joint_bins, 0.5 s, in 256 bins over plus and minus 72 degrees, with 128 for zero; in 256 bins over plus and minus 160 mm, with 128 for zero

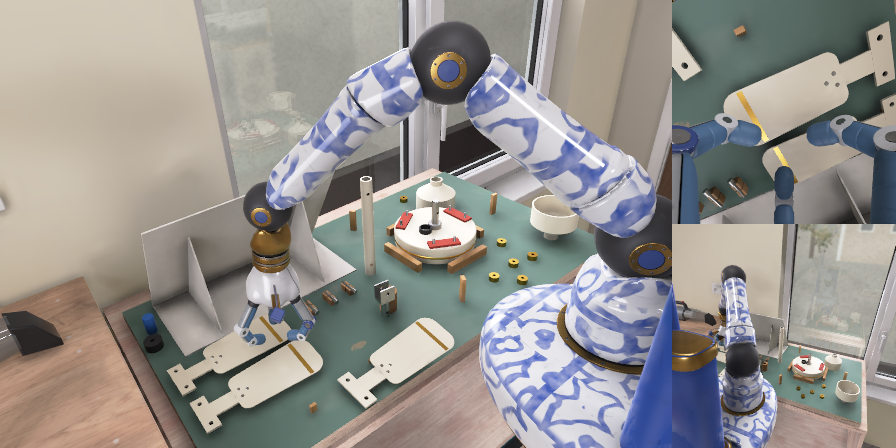R joints -37 43 7 92 -3 41 9, 446 366 119, 3 9 -100, 82 57 7, 44, tips 0 -30 132, 26 15 133, -26 15 133. Torso joints 567. Base. Camera -172 625 733, 72 -47 -52, -58 -81 -8

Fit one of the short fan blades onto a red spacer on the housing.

113 151 127 88 130 144 145 83 128 127 128 129 128 128 127 129 128 128 128 128 128
